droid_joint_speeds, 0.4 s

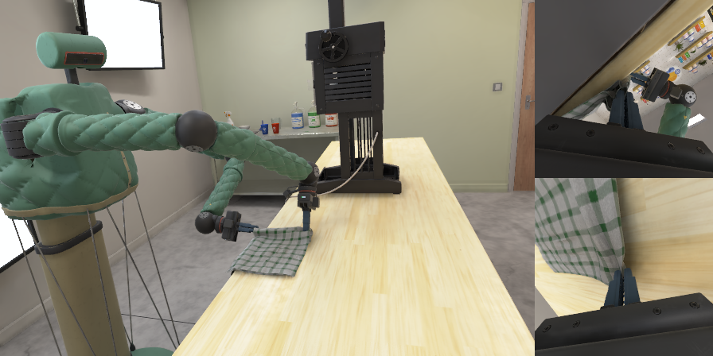R joints 90 -2 -122 63 -87 87 -113, 864 83 969, -2 -47 -88, 4 88 -47, 4. L joints 57 40 -108 120 -40 -87 54, 663 91 960, 99 -5 -9, 10 58 81, 3. Torso joints 861. Camera 1092 -1110 1499, -28 93 -26, 96 26 -10

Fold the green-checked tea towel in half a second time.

[-0.01, -0.02, 0.00, -0.03, 0.00, 0.01, -0.01, 1.00, 0.00, 0.00, 0.00, 0.00, 0.00, 0.00, 0.00, 1.00, 0.000]
